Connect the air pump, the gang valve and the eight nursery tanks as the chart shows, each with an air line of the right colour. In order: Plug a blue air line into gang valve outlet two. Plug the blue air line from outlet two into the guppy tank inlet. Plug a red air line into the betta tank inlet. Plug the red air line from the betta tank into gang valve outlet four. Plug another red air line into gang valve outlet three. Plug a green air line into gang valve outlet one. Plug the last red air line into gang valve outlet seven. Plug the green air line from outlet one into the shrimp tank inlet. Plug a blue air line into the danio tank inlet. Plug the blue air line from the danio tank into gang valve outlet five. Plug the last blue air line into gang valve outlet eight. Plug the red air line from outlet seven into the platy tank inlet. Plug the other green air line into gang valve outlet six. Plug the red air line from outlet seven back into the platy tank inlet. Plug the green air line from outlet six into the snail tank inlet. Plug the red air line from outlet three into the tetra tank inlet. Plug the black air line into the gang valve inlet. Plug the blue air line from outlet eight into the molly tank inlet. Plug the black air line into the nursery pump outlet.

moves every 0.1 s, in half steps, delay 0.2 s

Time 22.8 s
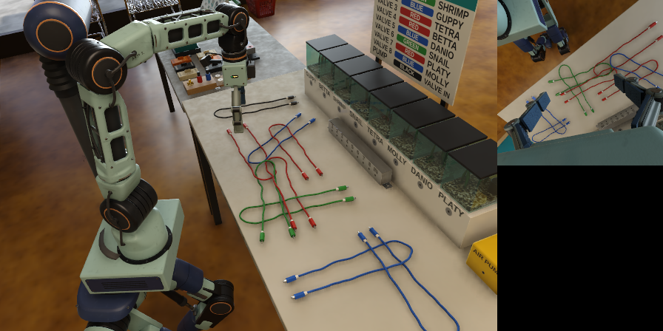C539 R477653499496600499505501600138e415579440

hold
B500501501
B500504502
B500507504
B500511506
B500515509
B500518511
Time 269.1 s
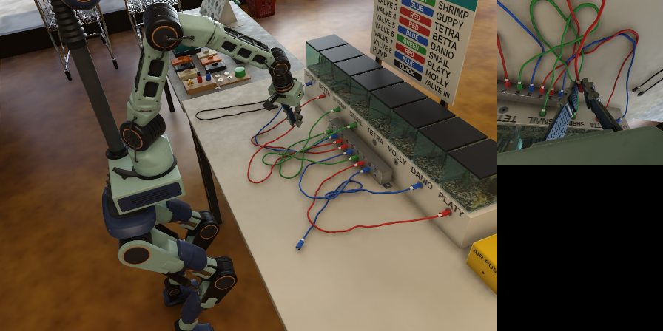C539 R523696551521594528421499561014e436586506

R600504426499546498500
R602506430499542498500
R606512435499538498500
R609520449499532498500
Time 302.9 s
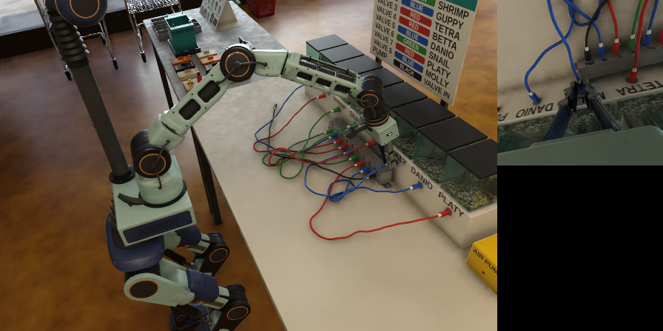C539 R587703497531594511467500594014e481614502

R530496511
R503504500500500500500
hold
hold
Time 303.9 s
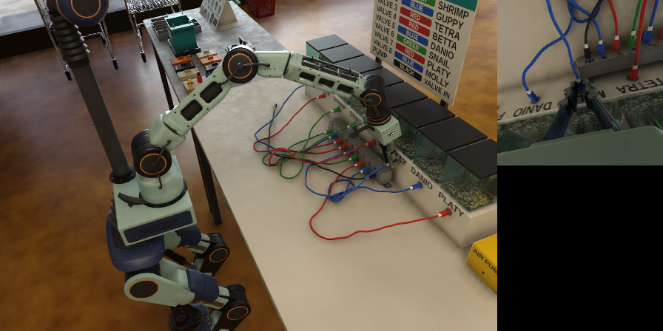C539 R588704497530595511467500594014e482614502

hold
hold
R497496500
R490480500
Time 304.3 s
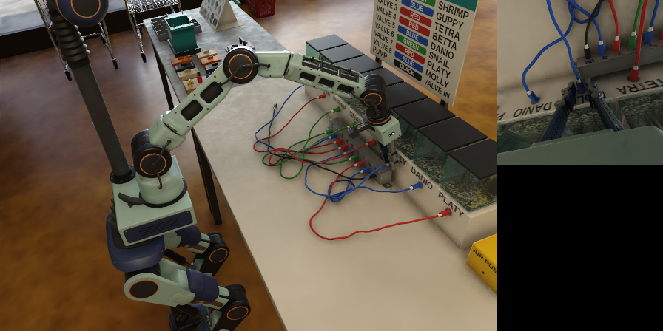C539 R588704497530595510467500594024e482615502

R478460503502498499506
R457446533502494499500
R439446566501488502500
R432456590500484503500
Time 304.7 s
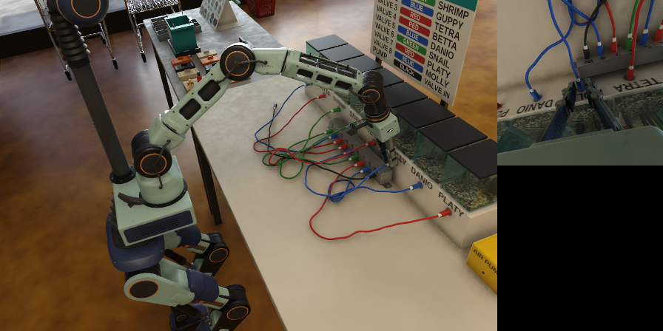C539 R585700497530595511466500594023e480611502

R433470599498482501500
R435480608500480500500
R436486607501478502500
R436490607501476502500e458480527
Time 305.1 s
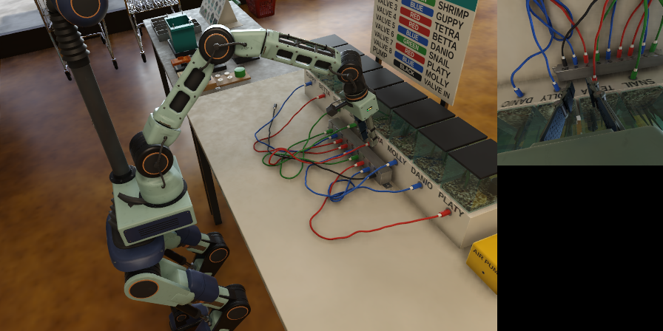C539 R572690515529595514456500590030e467600507

R436492607500476500500
R436494607500474500500
R437498604501474502500
R438500606501472502500
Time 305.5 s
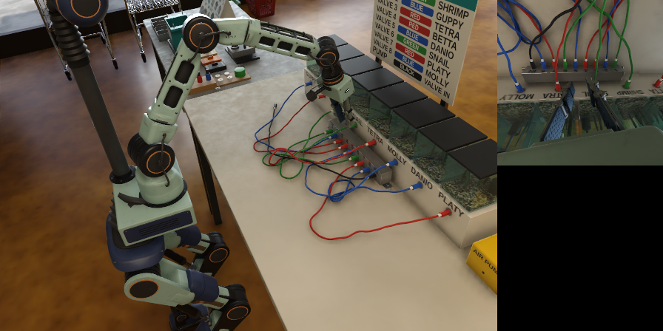C539 R558688539527595519441500581030e457595513

R436500610501472502500
R438500606500472500500
R438502606502472499500
R438506606503472500500
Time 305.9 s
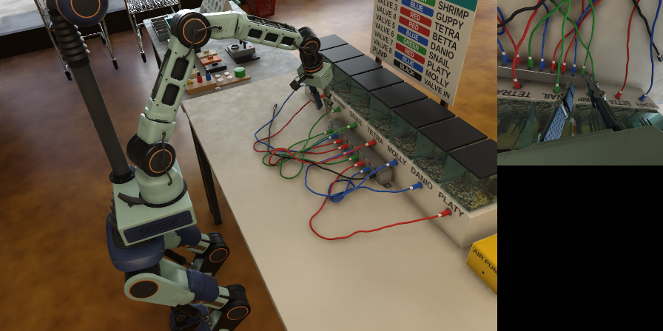C539 R544687562522595524426500567030e451593517

R435510605501472502500e488512535
R435518605501474502500
R438526606502474499500
R443538599502476499500
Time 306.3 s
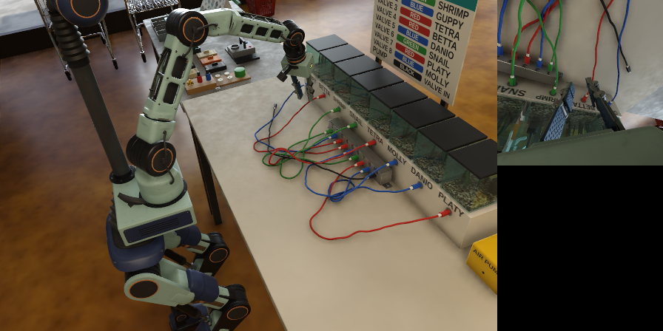C539 R531689585516594528414500550030e448594523

R442548601501478502500
R441558596501480502500
R446562590502480499500
R449570583502482499500
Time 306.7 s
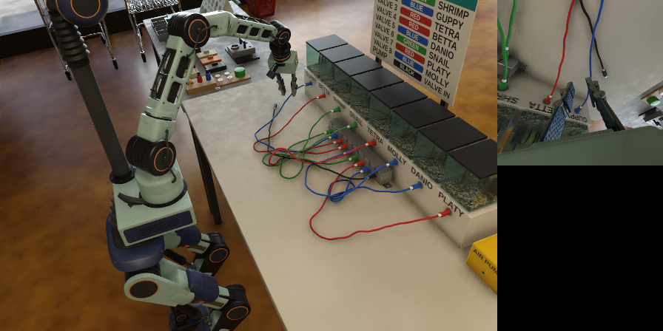C539 R518696608511594531406499534030e448600532

R456572573503486500500
R474560546503492500500
R490540517
R498520504502500499500
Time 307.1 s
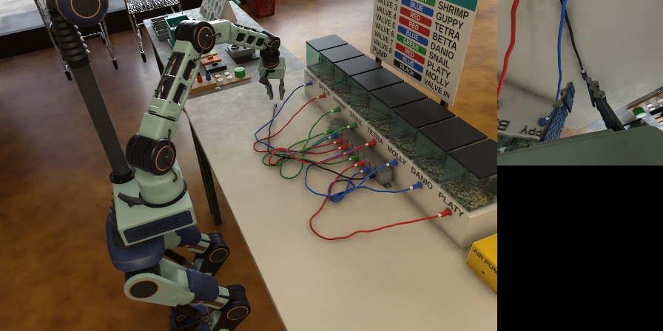C539 R507711626506594532402499521030e450610543

hold
R500500500
hold
hold
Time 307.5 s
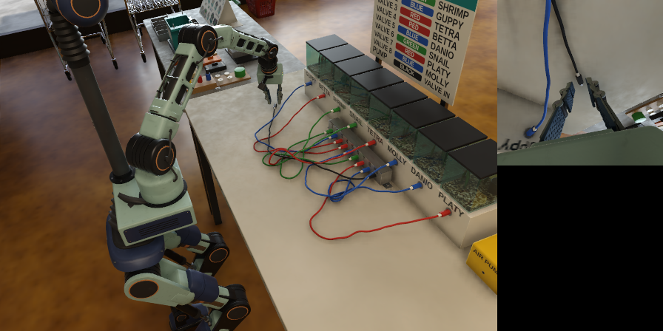C539 R506717629506594533402500520030e450613545

R499508498500498500500
R499516496
R500522497502498499500
R499524498502498499500
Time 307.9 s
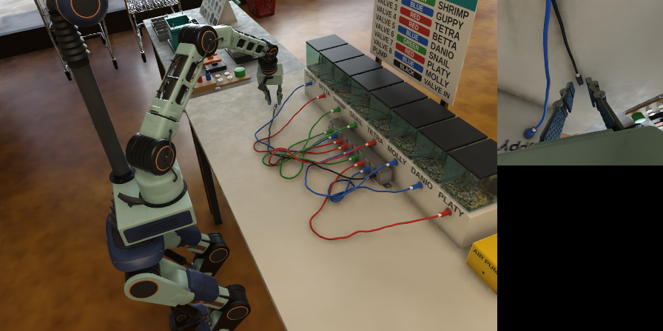C539 R506718629506594533402500519030e450613545

R499522498
R500516500e499508508
R502510499
hold
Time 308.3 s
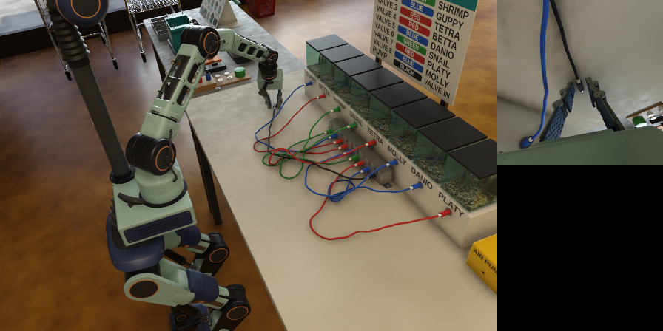C539 R505723628506594534402500518030e452614546

R500506500500500500490
R500506500500500500490
R500506500497500500490
R502504499497500500490
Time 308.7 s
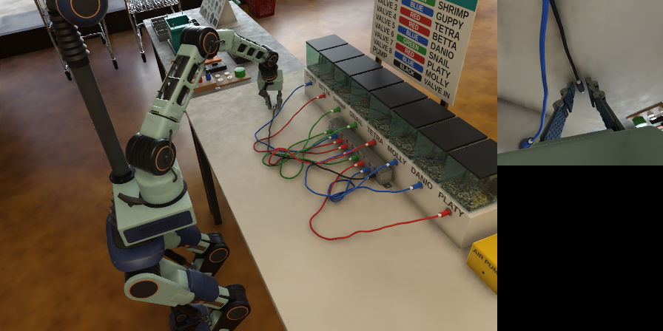C539 R505723628506594534402500518024e451615546

R500504500500500500491
R503504500500500500485
hold
hold
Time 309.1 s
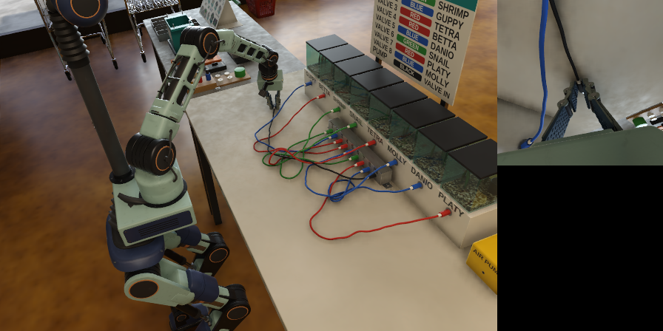C539 R505723628506594534402500518014e451615546

R499500498
R495492496
R488478494
R483462490
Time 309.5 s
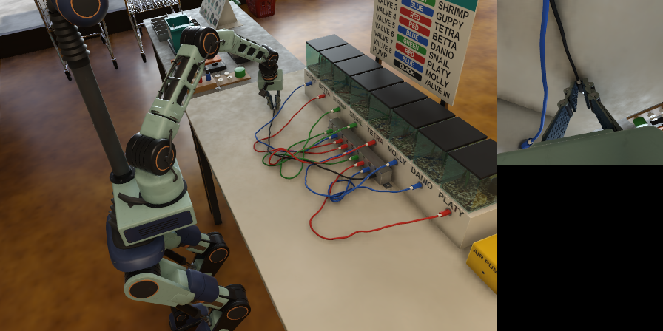C539 R505723628506594533402500518014e451615546

R481456487500500500500
R481454487
R485464489
R491482494
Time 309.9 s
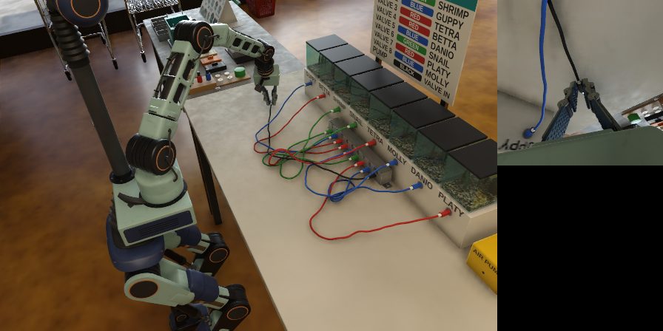C539 R502715626507594534402500518014e448609543

hold
hold
hold
hold
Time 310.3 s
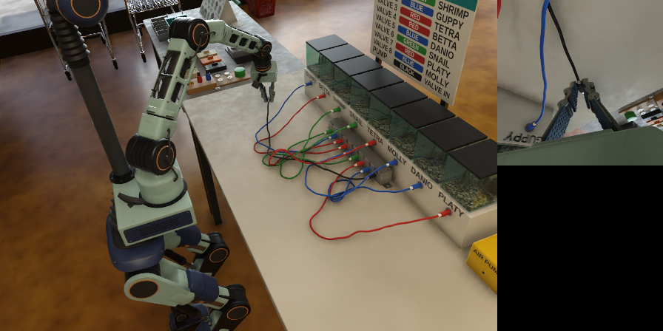C539 R500712625506594534402500518014e446606541

Re508500494
Re516498488
R495500496
R481500484
R461498469
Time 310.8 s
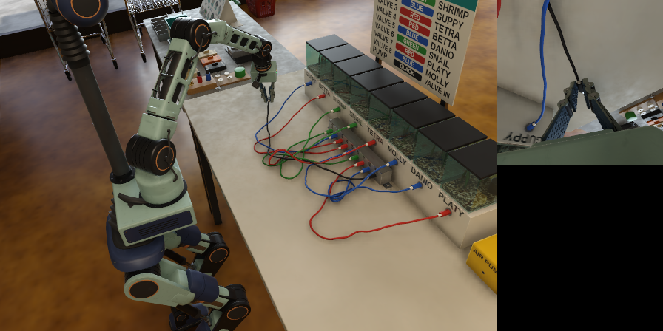C539 R500712625506594534402500518014e447606540

R440496450
R425498436
R423498430
R422500428
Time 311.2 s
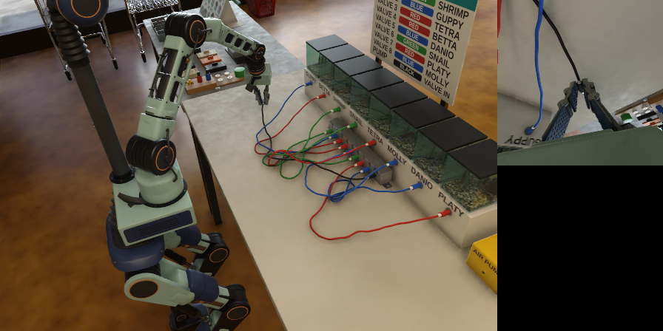C539 R492712619507594534402500518014e443599534

R425500429
R425500426
R429498421
R433498420
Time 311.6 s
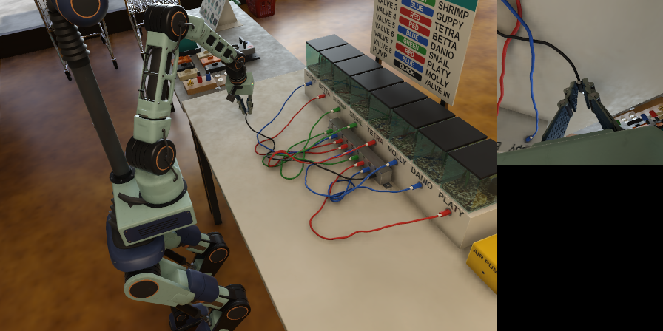C539 R475711603507594534402500518014e434589523

R438496416
R443492413
R454482408
R469468412498502501500
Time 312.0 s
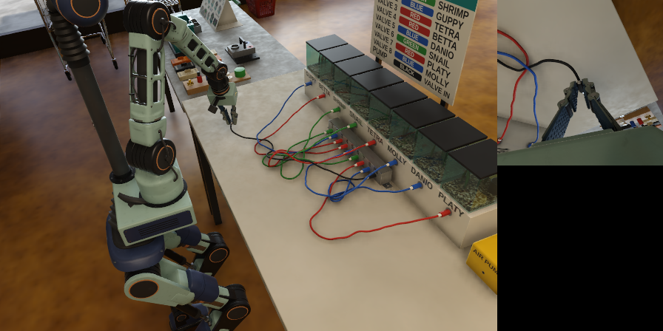C539 R460711586507594534402500518014e425582509

R485450417498508501500
R500434424498516501500
R515424435498524501500
R527420444498530501500
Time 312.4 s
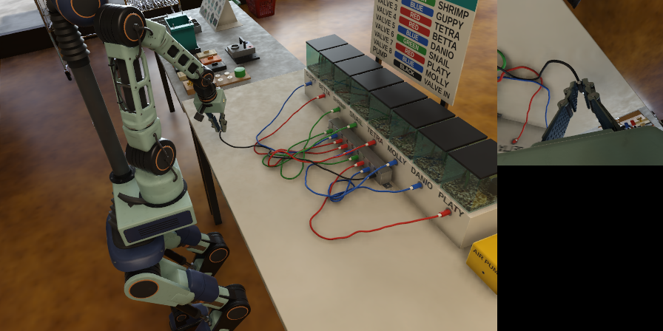C539 R452704567508593535402500521014e413577489

R537420449497534502500
R546422450497534500500
R554424449497534500500
R559428448497532500500
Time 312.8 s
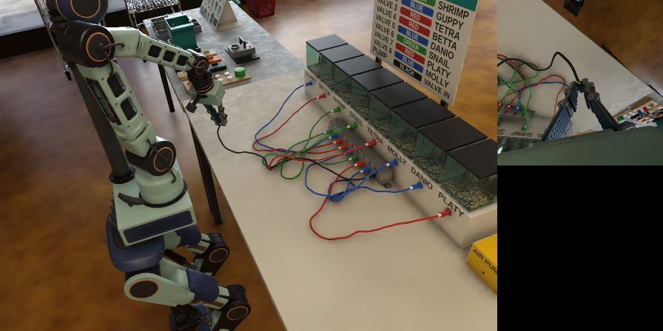C539 R456687554514594532409499540014e399579471

R563434448498532501500
R565440446500534500500
R568444444499534498500
R572448439499534498500
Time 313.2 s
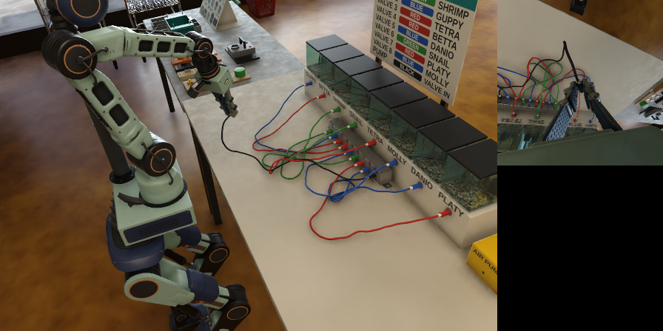C539 R468672542520594528421499561014e391582466

R571456435497534500500
R568462430497532500500
R564470428499532498500
R563476423499532498500
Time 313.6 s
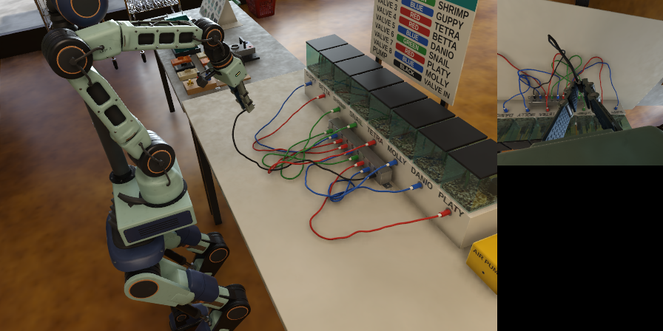C539 R483661528527594522439499579014e389582469

R559480424500532500500
R552484431499528498500
R535492453499518498500
R517496473499510498500
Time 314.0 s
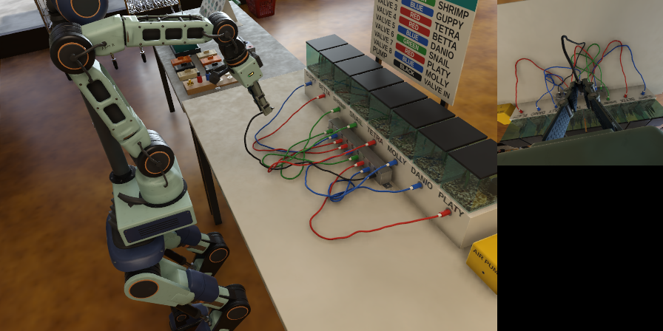C539 R496655512531594515459499591014e392580473

R507498490499506498500
R505498497
hold
R500500500
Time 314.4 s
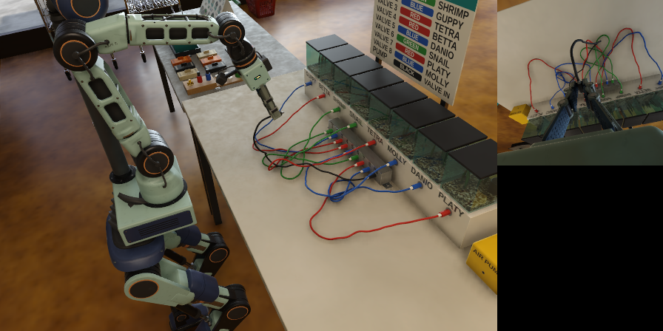C539 R501654505533594511468500595014e393580474

hold
hold
hold
B500497500
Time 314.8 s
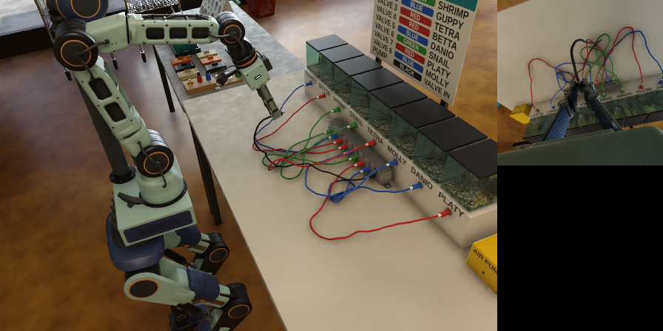C539 R501654505533594511468500595014e393580474

B500493500
B500489500
B499485500
B499481501
B500477501
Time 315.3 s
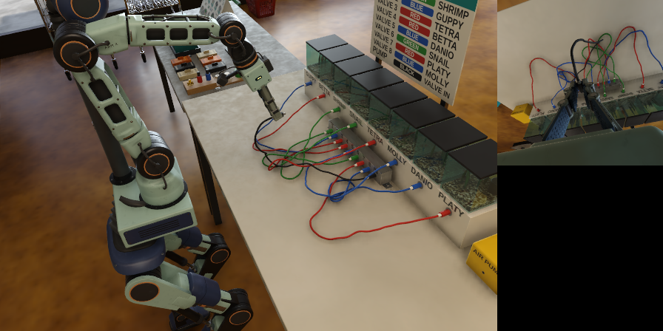C539 R502654502533594511468500595014e394580472

B500474501
B500471501
B499469501
B499467501
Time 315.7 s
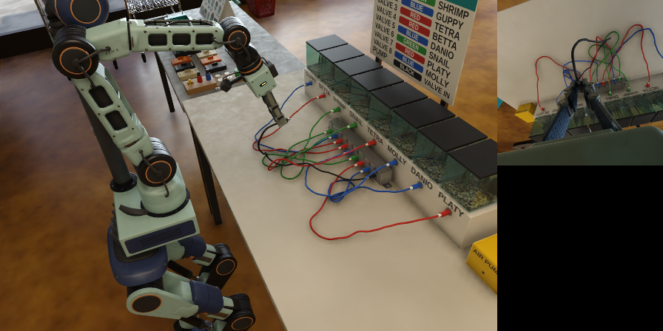C539 R505654493533594511468500595014e397580463

B499465501
B500463501
B500462501
B500462501
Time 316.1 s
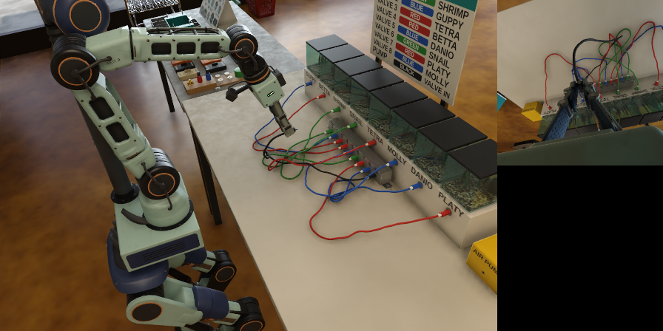C539 R509654480533594511468500595014e401580449

B499462501
B499462501
B499463501
B500465501
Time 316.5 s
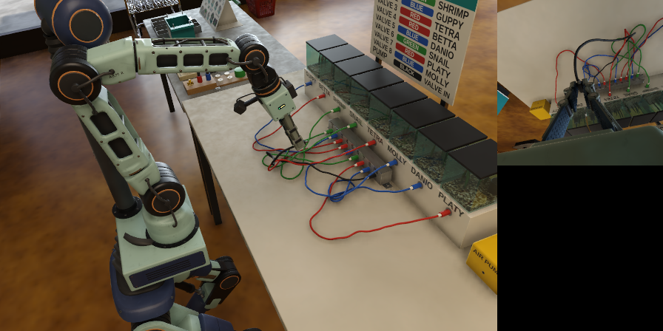C539 R514654464533594511468500595014e406580433

R500500500498500501500 B500467501
B499469500
B499471500
B500473501
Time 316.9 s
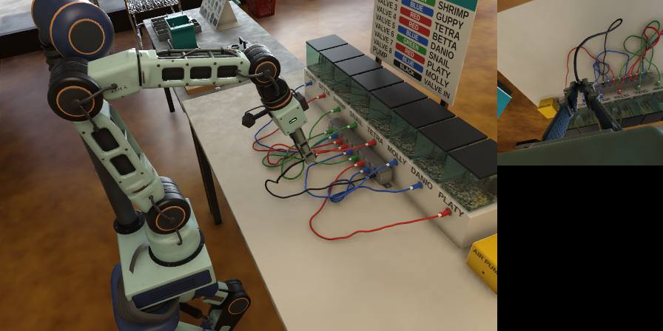C539 R519654450533594511467500594014e411580418

B500477501
B500480501
B500484500
B500488500
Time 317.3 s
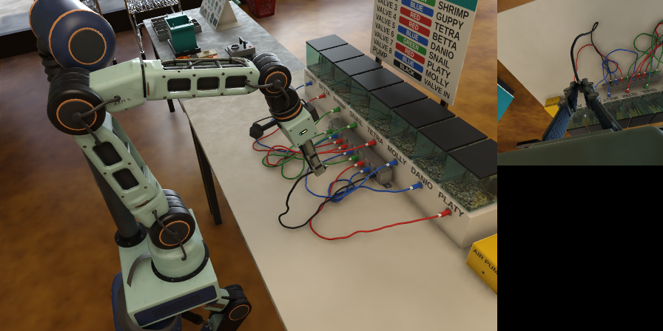C539 R522654439532594511467500594014e415580407

B499492500
B500496500
hold
hold
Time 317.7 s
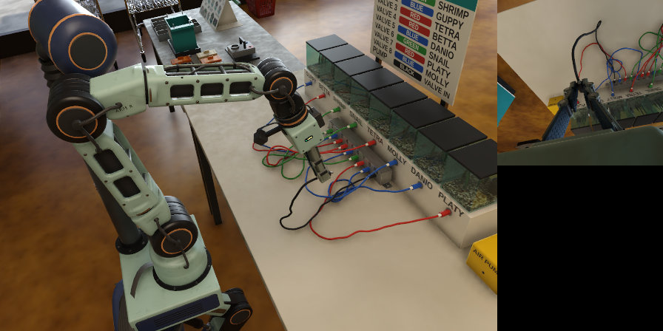C539 R524654433532594511467500594014e417580402

hold
hold
hold
hold
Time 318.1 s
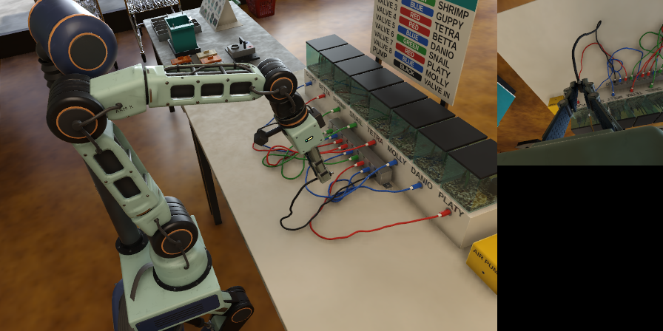C539 R524654433532594511467500594014e417580402

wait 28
R519512492
R539528482
R570548470
R591562462
R602570457499502498500
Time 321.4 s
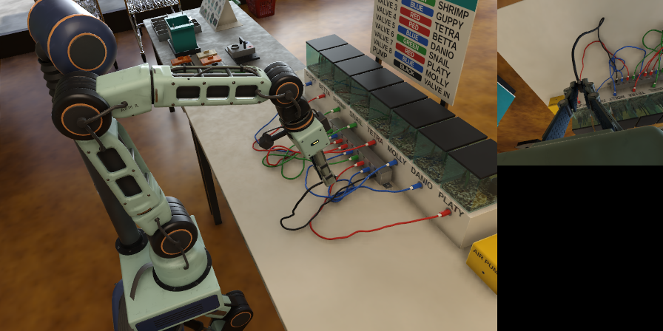C539 R528657431532594511467500594014e421579403

R604572453
R604570453
R604570453500502497500
R602570454
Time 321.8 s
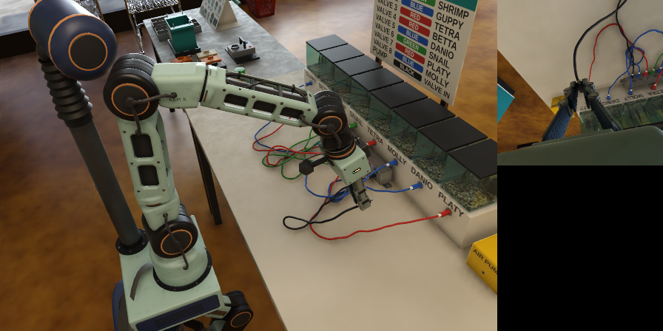C539 R549671422531594511467500595014e443578413

R602570454
R604570456499502498500
R602570457
R602572457499502496500
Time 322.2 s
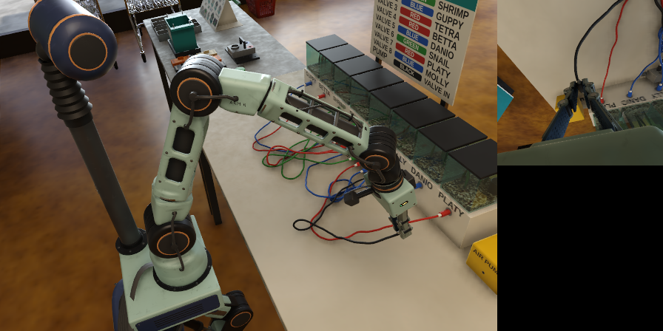C539 R571687412531594511468499595014e470585419

R601572460499502496500
R597580470
R586582486
R561562496
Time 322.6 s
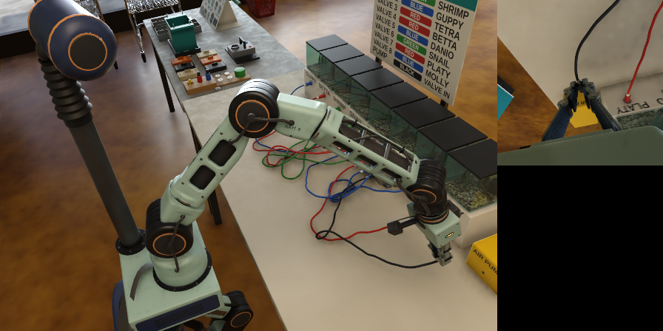C539 R593702402531594510469500595014e494600417

R536538502
R515516504
R505506504
hold
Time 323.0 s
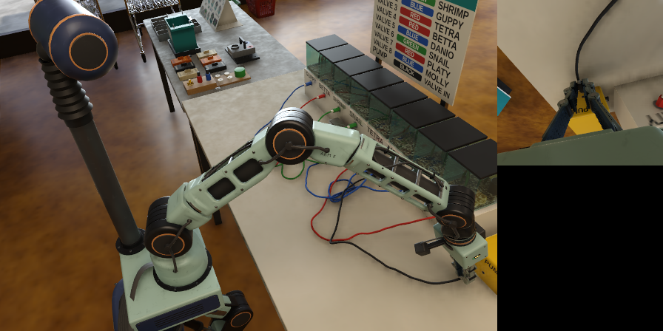C539 R606716400532594510470500595014e507614415

R500500500
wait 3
R503500500
R507500500
R510502500500502500500
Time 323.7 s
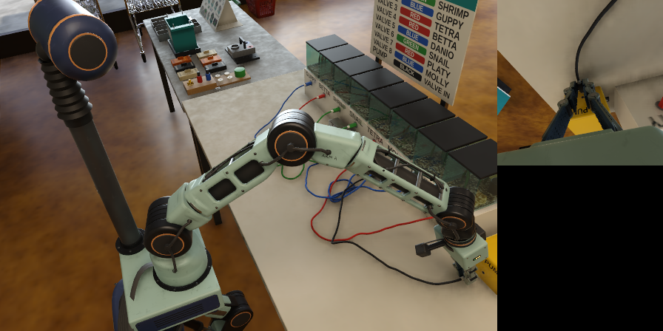C539 R607717400533594510470500595014e507614415

R512502499
R512502499
R510502497
R510500500
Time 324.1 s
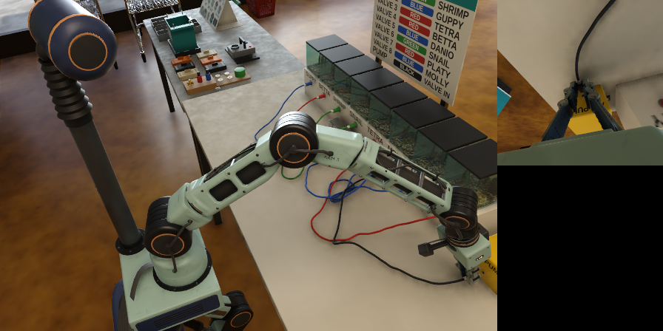C539 R609717400533594510470500596014e509616415

R510500503
R511502505
R512500504
R512500504
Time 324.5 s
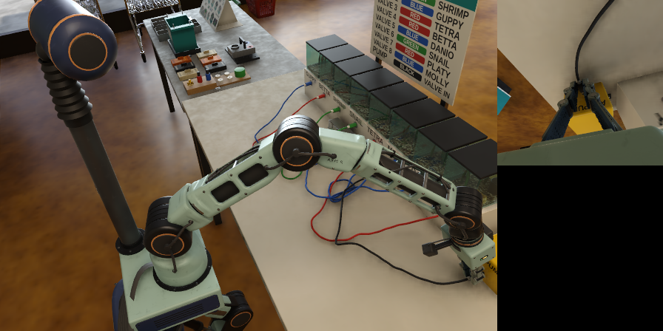C539 R611717400533594510471500596014e510618415

R515498504
R516498506
R519498506
R522498507
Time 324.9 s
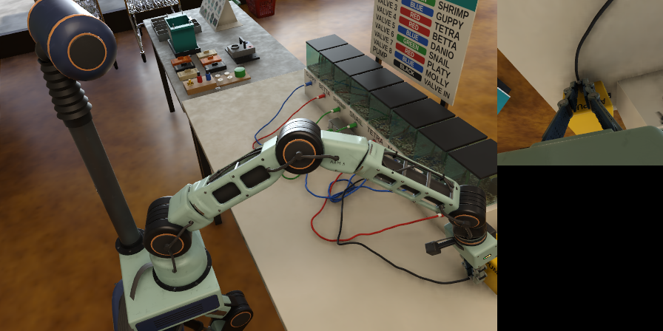C539 R613717401531594510470500595014e511620415

R525498507
R525498507
R525496507
R529496509
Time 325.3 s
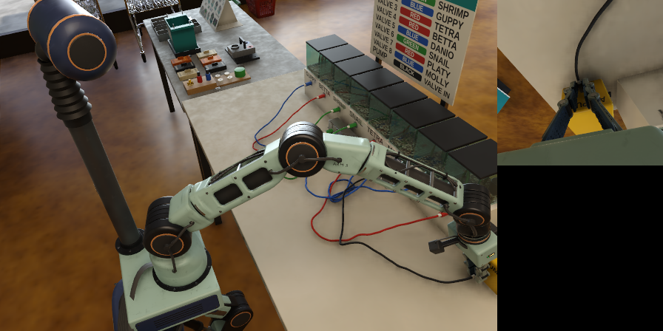C539 R614718401530595510470500595014e513622415

R503504500500500500500
hold
hold
hold
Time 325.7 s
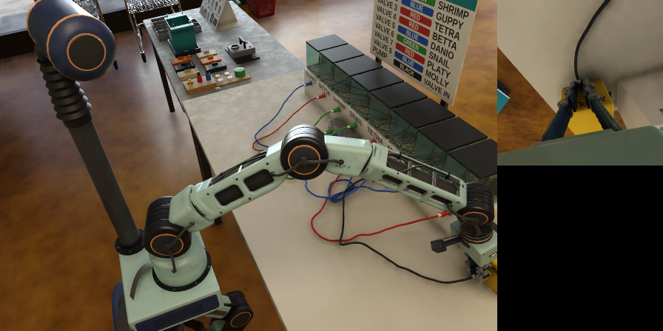C539 R615718401529595509470500595014e513623415

hold
hold
R499502498
R497502500500500500510
R497502500500500500508
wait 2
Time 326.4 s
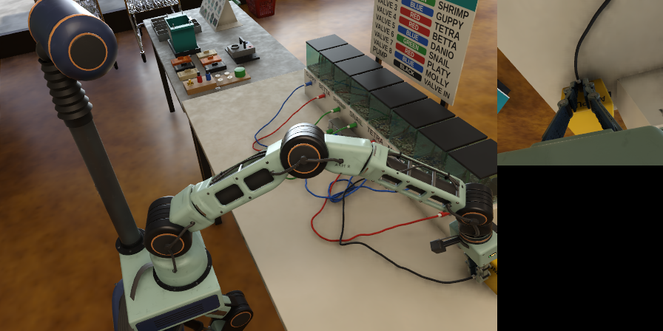C539 R615718401530595510470500595015e513623415

R500496500
R490480497
R478460496
R452440498
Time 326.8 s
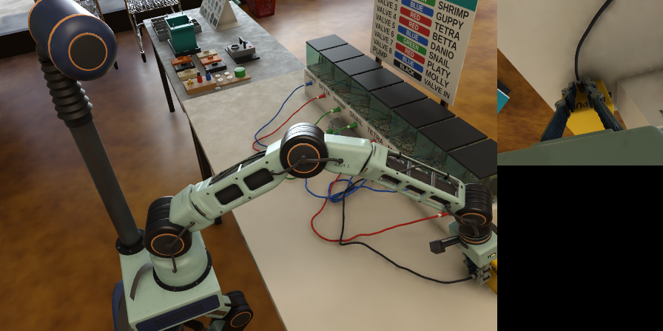C539 R614718401530595510470500595022e513623415

R425430502500500500540
R407430510500500500540
R398442516500500500540
R393448519500498500540
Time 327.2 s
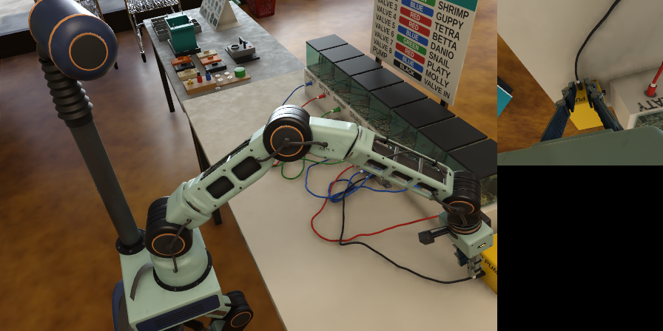C539 R604706401531595510470500595024e503609416

R391448519501498502533
R392448521
R393450519
R393450519500498500500
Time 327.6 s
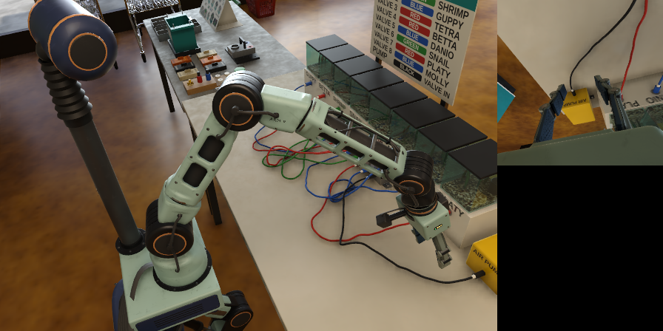C539 R582694405532594510470500595076e482591418

R395450518
R395450518
R404454517
R430466513
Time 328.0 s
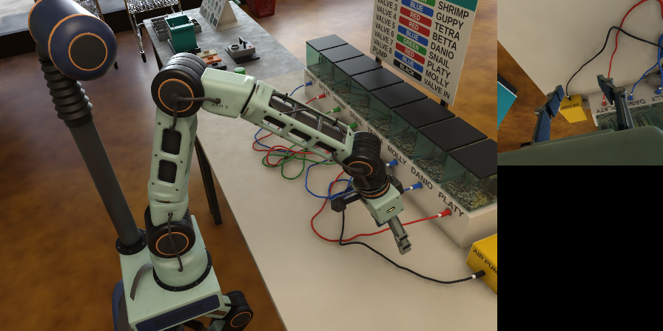C539 R559683410533594510469501595081e457580415

R457480509
R481492504
hold
hold
